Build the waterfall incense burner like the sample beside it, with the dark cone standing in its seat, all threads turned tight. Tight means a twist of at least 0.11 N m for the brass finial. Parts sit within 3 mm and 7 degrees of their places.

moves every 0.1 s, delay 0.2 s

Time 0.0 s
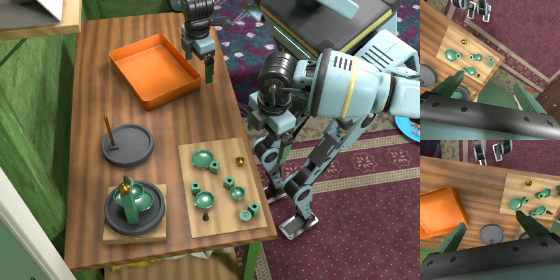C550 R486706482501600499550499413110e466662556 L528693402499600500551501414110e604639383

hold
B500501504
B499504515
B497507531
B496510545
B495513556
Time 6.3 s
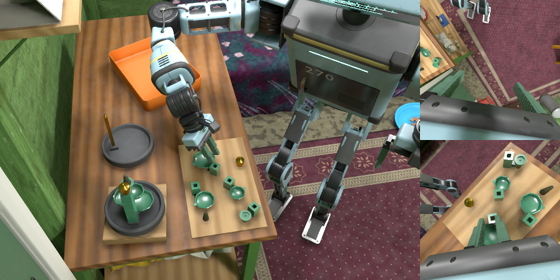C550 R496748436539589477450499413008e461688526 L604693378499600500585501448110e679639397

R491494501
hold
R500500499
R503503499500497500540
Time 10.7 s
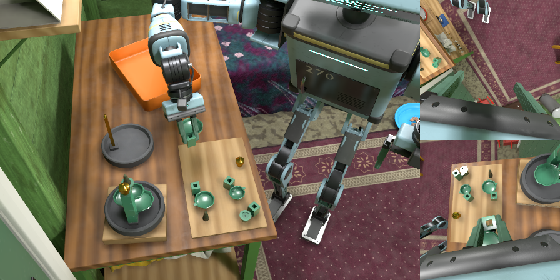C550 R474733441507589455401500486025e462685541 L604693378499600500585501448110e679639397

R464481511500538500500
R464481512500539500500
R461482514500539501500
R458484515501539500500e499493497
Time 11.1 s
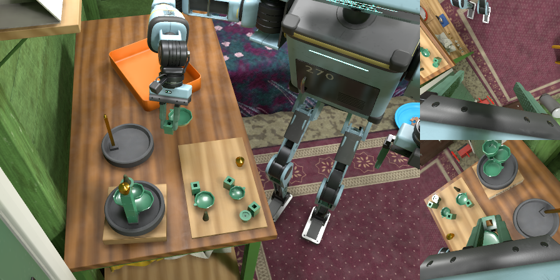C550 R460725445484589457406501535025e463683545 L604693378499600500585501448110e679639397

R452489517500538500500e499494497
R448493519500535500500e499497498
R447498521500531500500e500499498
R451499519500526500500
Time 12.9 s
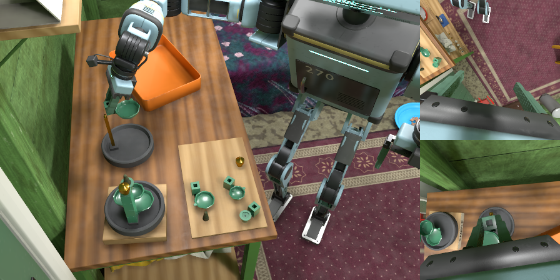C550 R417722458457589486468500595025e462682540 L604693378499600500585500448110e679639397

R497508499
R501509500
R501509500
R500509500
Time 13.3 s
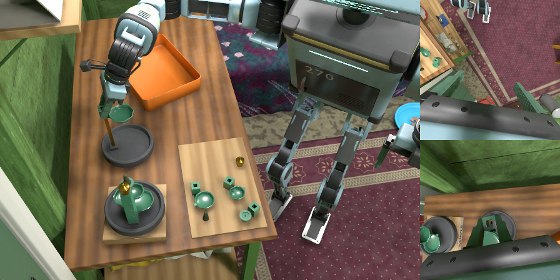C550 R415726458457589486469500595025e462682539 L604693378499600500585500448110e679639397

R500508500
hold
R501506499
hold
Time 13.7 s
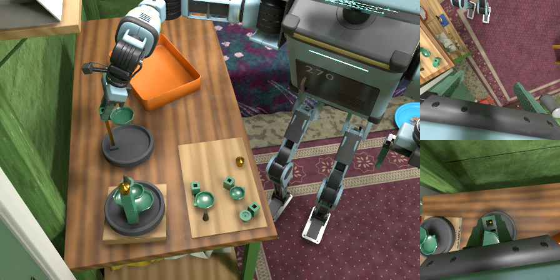C550 R415729458456589487469499595025e462683539 L604693378499600500585501448110e679639397

hold
R501510499
R501522498
R501535498e499505498
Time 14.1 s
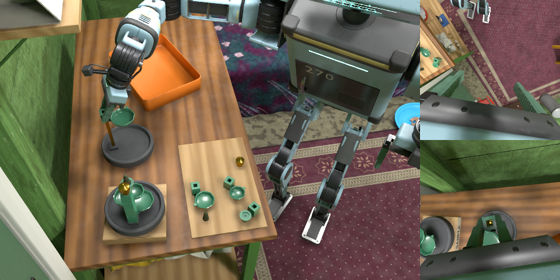C550 R415732458456589486469499595025e462684539 L604693378499600500585501448110e679639397

R501542498
R501544498
R501543498499500499500
R501537498500500498500
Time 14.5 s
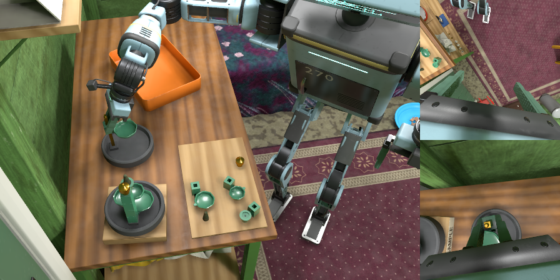C550 R415750458457589486469500595025e462687538 L604693378499600500585501448110e679640397

R502527498
R501517498500499498500
R501511498
hold
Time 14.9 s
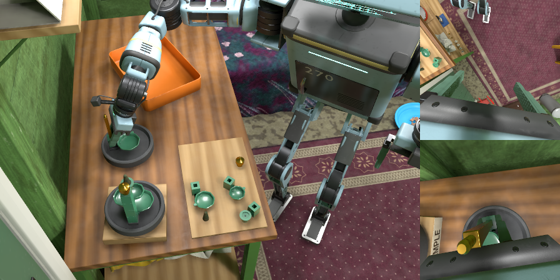C550 R415760458458590487469500595025e461691536 L604693378499600500585501448110e679640397

R501505498500500499500
hold
hold
R499500499500500500500
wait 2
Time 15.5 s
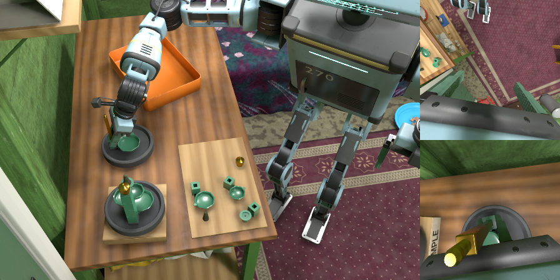C550 R415760458458590487469500595025e461691536 L604693378499600500585501448110e679640397

R500500499
R500500500
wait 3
R500500500500500500521
hold
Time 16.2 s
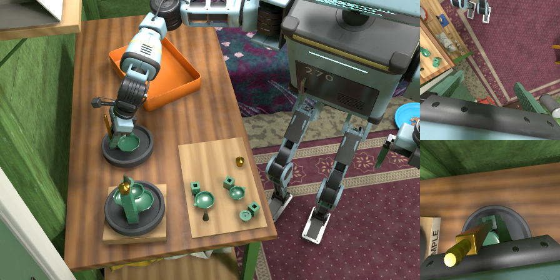C550 R415760458458590487469500595026e461691536 L604693378499600500585501448110e679640397

hold
hold
hold
R505496501500500499500
R513489503
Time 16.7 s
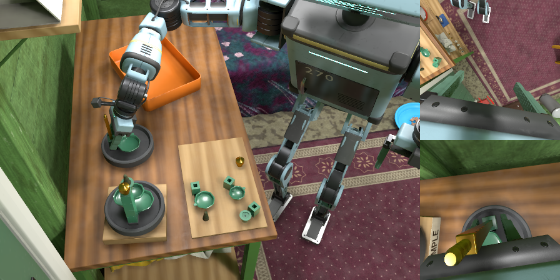C550 R415760458458590487469500595046e461691536 L604693378499600500585501448110e679640397

R520479503
R526472500500502500500
R531470488500506500500
R535473472501511500500
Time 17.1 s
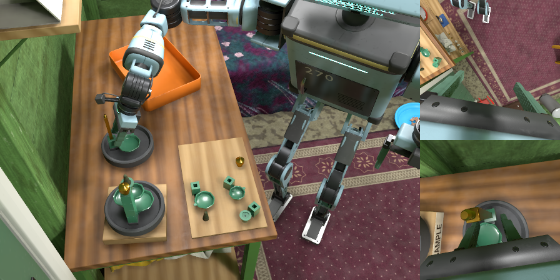C550 R421754459458590487470500595046e462689540 L604693378499600500585501448110e679640397

R538479461501517500500e496491451
R540484458501523500500e499492441
R539491460500530500500e505495432
R539500462500536500500e511500430
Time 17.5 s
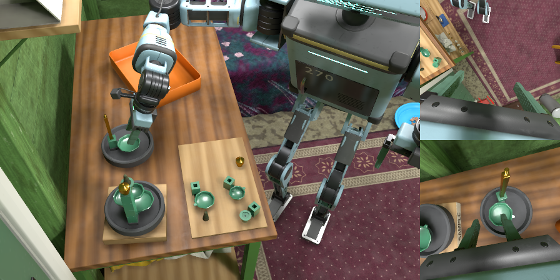C550 R439742444456590498495500600046e461686522 L604693378499600500585500448110e679640397

R538507465500540501500e517504431
R537513469501542501500
R537512472500542501500e527508440
R540514476500542500500e529503448
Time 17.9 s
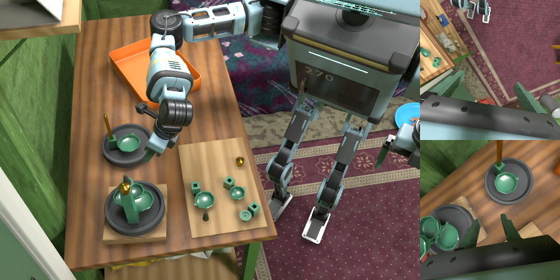C550 R454744430460590519543500590046e468687492 L604693378499600500585500448110e679640397

R544514481500541500500e529495455
R546513486501540501500e527492465
R540510491501529500500e523482473
R527508496501513498500e521469479
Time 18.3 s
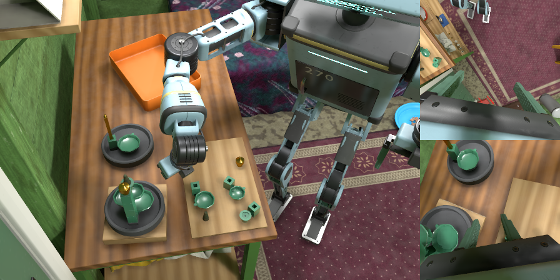C550 R472750420479589540588500547046e480686472 L604693378499600500585500448110e679640397

R511503500501506499500e521461486
R500499502499507501500e518465489
R499499502499508501500e512478495
R503501501500506500500
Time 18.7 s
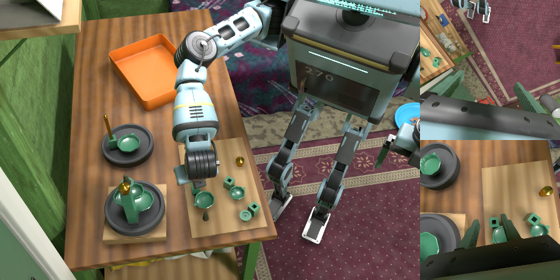C550 R482752418488589544597500526046e489672465 L604693378499600500585500448110e679640397

R504501500500504500500
R504503501
R502500500500501500500
hold
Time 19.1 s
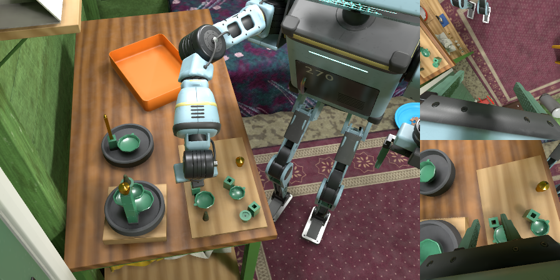C550 R483752418491589545598500519046e490671464 L604693378499600500585500448110e679640397

R500500500
hold
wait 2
R500510499
R500520498
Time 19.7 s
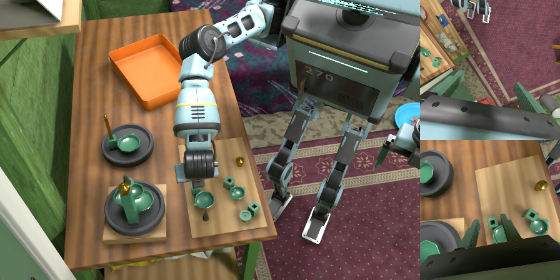C550 R483752418491589545598500519046e491670464 L604693378499600500585501448110e679640397

R500526498
R499524498
R500520499
R500515499
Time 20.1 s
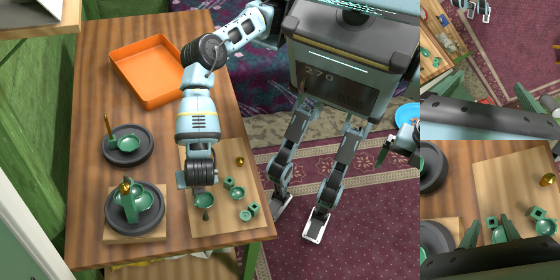C550 R483762417491589545598500519046e492677461 L604693378499600500585501448110e679640397

R500508500
hold
R500500500
hold
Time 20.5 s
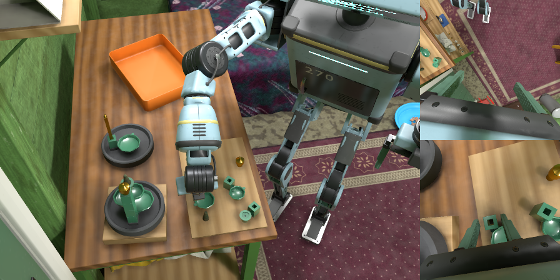C550 R483766417491589545598500519046e492680461 L604693378499600500585501448110e679640397

R500500500500500500460
R500500500500500500460
R500500500500500500460
hold
R500498500
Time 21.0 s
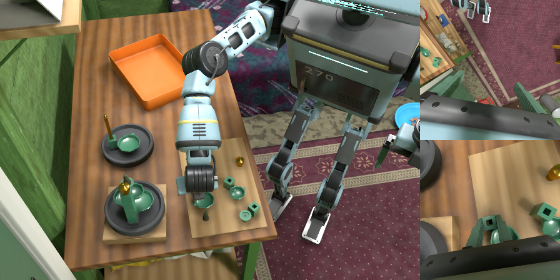C550 R483766417491589545598500519025e492680461 L604693378499600500585501448110e679640397

R500487500
R499473500
R496458503500497500500e490477512
R491449507500491499500
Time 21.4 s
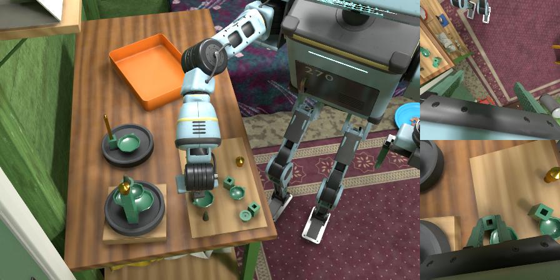C550 R483758417491589545598500519025e492676462 L604693378499600500585501448110e679640397

R477452515500479499500
R465460522500468500500e475472537
R460470527500462500500e467484547
R458472527500460500500e469485552
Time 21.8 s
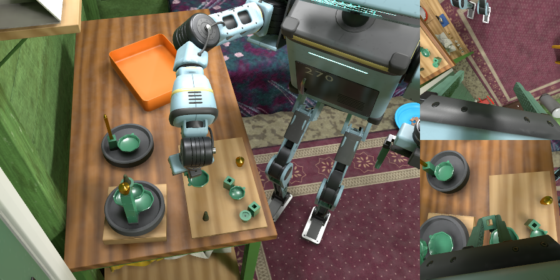C550 R474741423479589540588500547025e483663474 L604693378499600500585501448110e679640397

R458473526500460500500e470493556
R460473525500460500500e472499561
R459476527500460500500e475507563
R457477527500461500500e479513567
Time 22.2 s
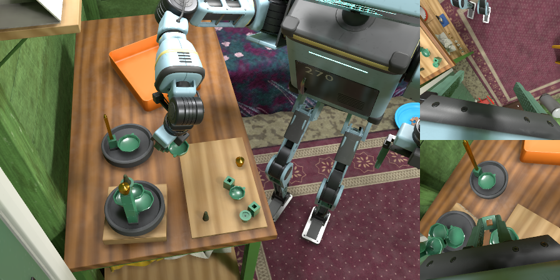C550 R455729435460589520546500589025e470660499 L604693378499600500585501448110e679640397

R455484529500465500500e484520566
R454489531500469500500
R455496531500473500500
R459500529500478500500
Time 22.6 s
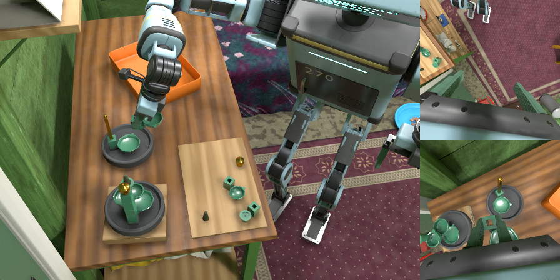C550 R433721450455589495489501599025e463667527 L604693378499600500585501448110e679640397

R469502522500485501500
R480501514500491501500
R490500507501495500500
hold
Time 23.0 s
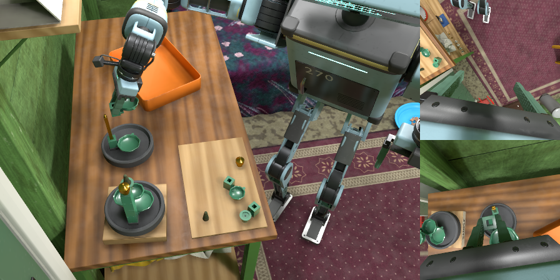C550 R422721459456589486470501596025e463674542 L604693378499600500585501448110e679640397

hold
hold
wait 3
R493500498
R487501496500501500500
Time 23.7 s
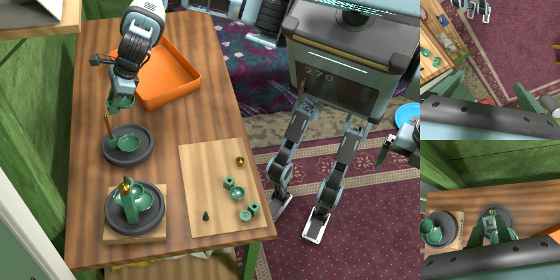C550 R421721459457589486469500595025e463674542 L604693378499600500585501448110e679640397

R486502496
R488502497
R493504499
R498507500
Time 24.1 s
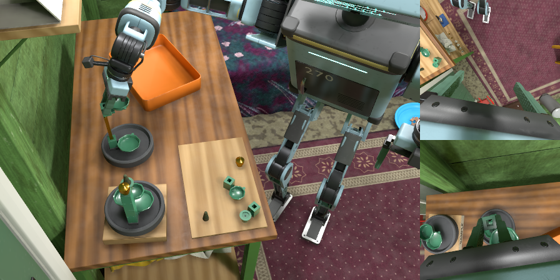C550 R415722458457589486470500595025e463674539 L604693378499600500585500448110e679640397

R500509500
R500509500
R500509500
R500508500
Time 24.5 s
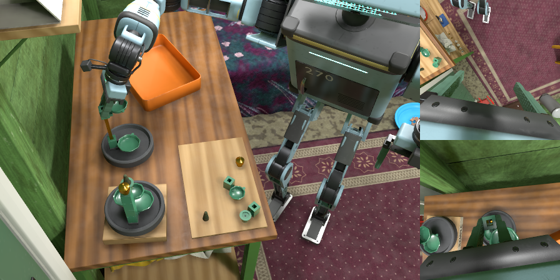C550 R415726458457589486469500595025e463675539 L604693378499600500585501448110e679640397

R501505500
hold
hold
hold
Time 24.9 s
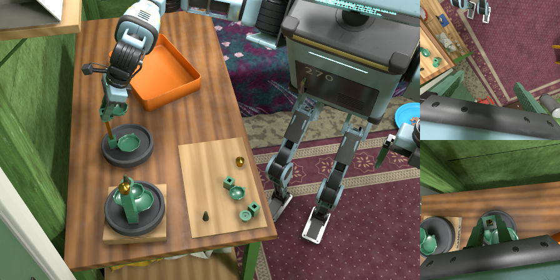C550 R415728458457589487470499595025e463675539 L604693378499600500585500448110e679640397

R501512499
R501526499
R500538499
R500543499
R501538499500500497500
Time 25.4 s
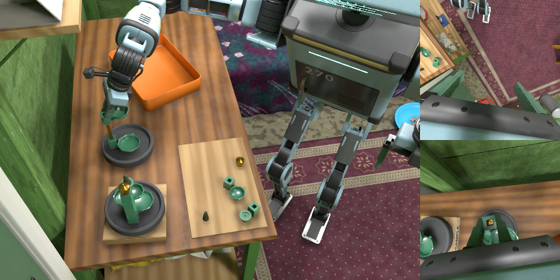C550 R415738458456589487470500595025e462678538 L604693378499600500585501448110e679640397

R501527499501500495500
R501517498501500496500
R501515499
R501510498500499499500
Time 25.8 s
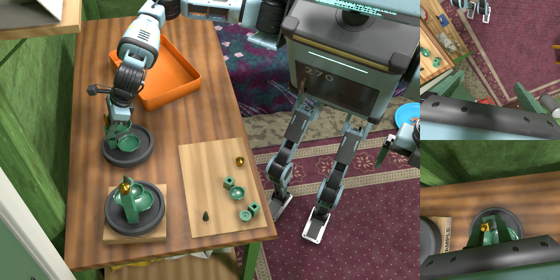C550 R415749458459590487470500595025e461681536 L604693378499600500585501448110e679640397

R500505498499499501500
R500503498498499503500
R500503498498499504500
hold
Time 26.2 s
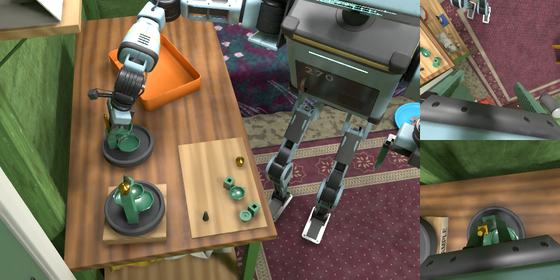C550 R415751458458590487470499595025e461682536 L604693378499600500585501448110e679640397

hold
R500500499500500500500
hold
hold
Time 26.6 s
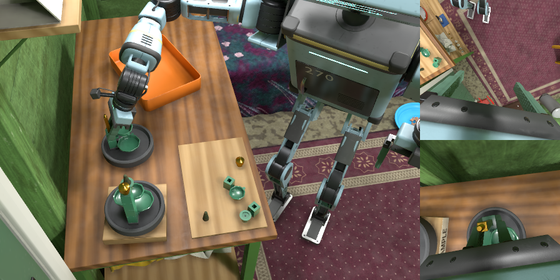C550 R415751458455589487470499595025e462682537 L604693378499600500585501448110e679640397

hold
R500500500
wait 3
R500500500500500500521
hold
hold
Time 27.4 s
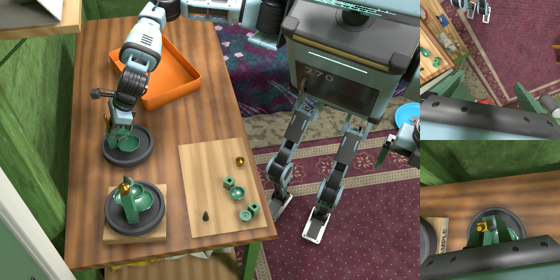C550 R415751458456589487470499595032e462682537 L604693378499600500585501448110e679640397

hold
R500500500
R504495501
R510488502499500501500
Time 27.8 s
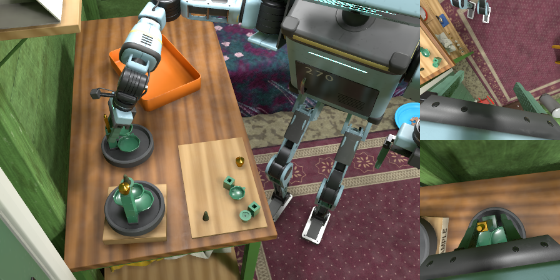C550 R415751458456589487470499595046e462682537 L604693378499600500585501448110e679640397

R518480503
R525474503
R533476494500503500500
R541483480501506500500
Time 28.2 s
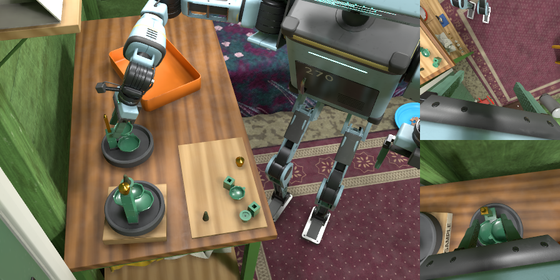C550 R422743459455588486470500595046e462681542 L604693378499600500585501448110e679640397

R547490471501509500500e497486464
R549495470501511499500e499483456
R551499473500514499500
R552505477500516499500
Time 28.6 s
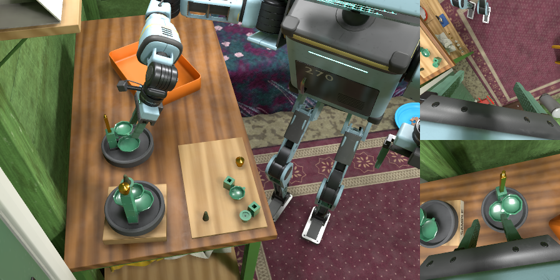C550 R444738447453588493485500599046e462676529 L604693378499600500585500448110e679640397

R553509479500517500500
R552513480500518500500e510498446
R553514480500519499500e514498446
R553514481500519499500
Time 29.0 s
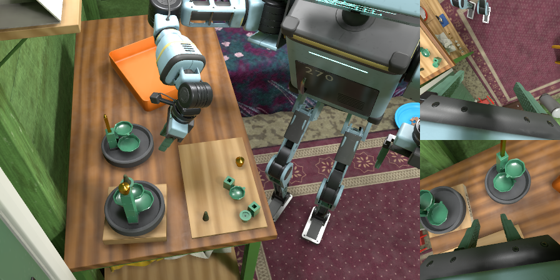C550 R465741438453588503507500600046e464674506 L604693378499600500585500448110e679640397

R554514481500519499500
R553514480500519500500
R552514481500519500500
R551513481499518499500e529512457
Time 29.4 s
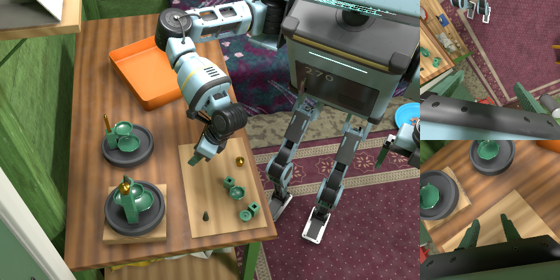C550 R488747429457589516535500594046e473677483 L604693378499600500585500448110e679640397

R542510485499514499500e526508466
R528507490500510500500
R515504495500506500500
hold
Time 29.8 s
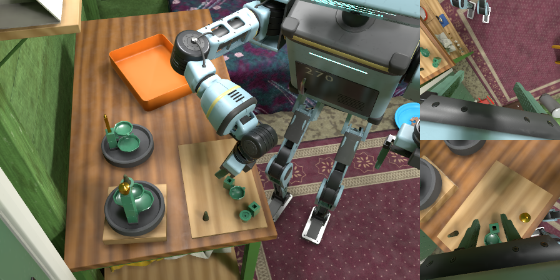C550 R507752423462589525555500584046e484681468 L604693378499600500585500448110e679640397

hold
R499500500
hold
hold
hold
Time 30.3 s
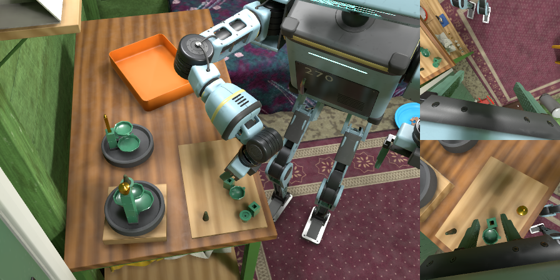C550 R508752422462589526556500583046e485681467 L604693378499600500585501448110e679640397

R500510498
R501520497
R501525497
R501524497
R501521499
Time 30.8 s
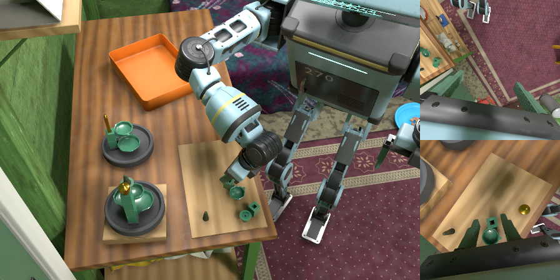C550 R508759421462589526556500583046e486685466 L604693378499600500585501448110e679640397

R500515500
R500508500
hold
hold
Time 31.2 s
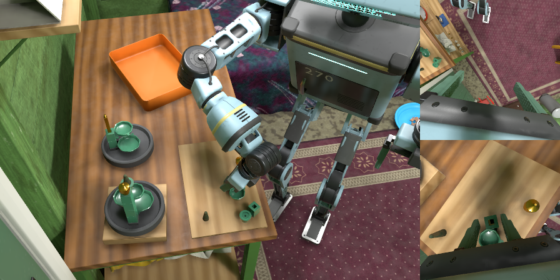C550 R508766421462589526556500583046e487689465 L604693378499600500585501448110e679640397

R500500500
R500500500500500500460
R500500500500500500460
R500500500500500500460
R500500500500500500470
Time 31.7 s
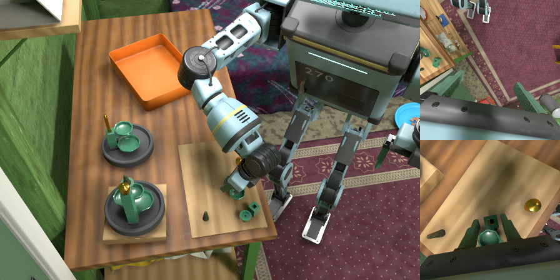C550 R508766421462589526556500583030e487690465 L604693378499600500585501448110e679640397

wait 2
R500498500
R500487500
R499473500
R494457503500498500500
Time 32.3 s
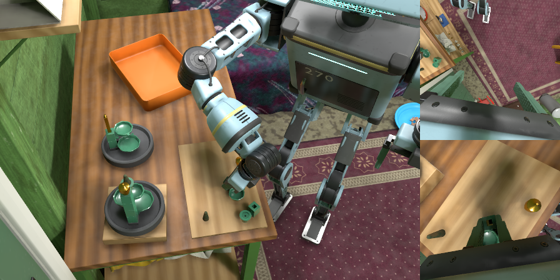C550 R508764421462589526556500583025e486688465 L604693378499600500585501448110e679640397

R487449507500495500500
R472455513500491500500
R457467518500486500500e473475539
R449474521501484500500
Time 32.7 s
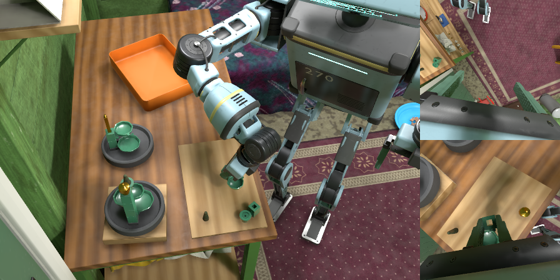C550 R502744424460589522550500587025e480677473 L604693378499600500585501448110e679640397

R448477522501483500500
R448479523500483500500
R448478522500483500500
R448478522500482500500e484494555
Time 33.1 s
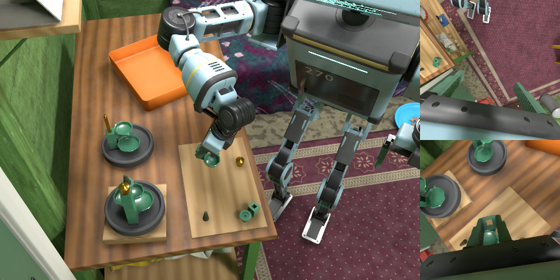C550 R482735432457589513529500596025e468671495 L604693378499600500585501448110e679640397

R448479522500482500500e488496555
R448480522500483500500e491502553
R448482522500484500500e495504549
R447487522500484500500
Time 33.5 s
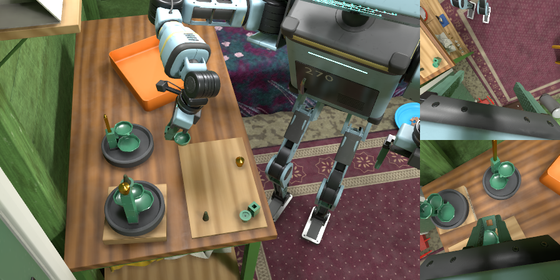C550 R459726442455589501503500600025e463670518 L604693378499600500585501448110e679640397

R447492523500485500500
R447496522500487501500
R450500521500489501500
R463501516500491501500
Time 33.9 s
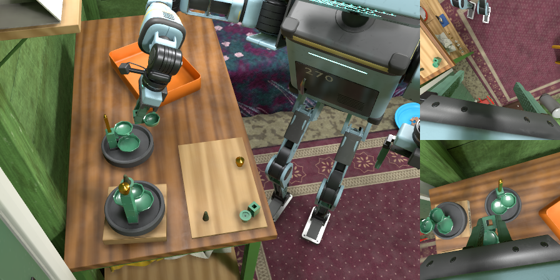C550 R436721453456589491481500598025e462675536 L604693378499600500585501448110e679640397

R476501510500494500500
R489500504
hold
hold
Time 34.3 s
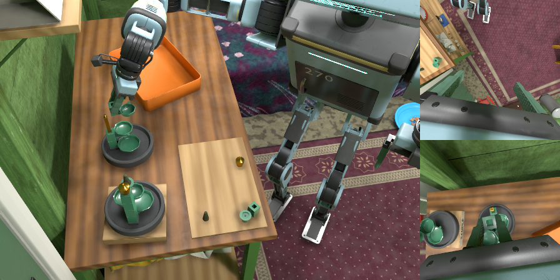C550 R421721459457589486470500595025e463678542 L604693378499600500585501448110e679640397

hold
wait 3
R493500498e500497498
R486501497e500494495
R485501496e499496492
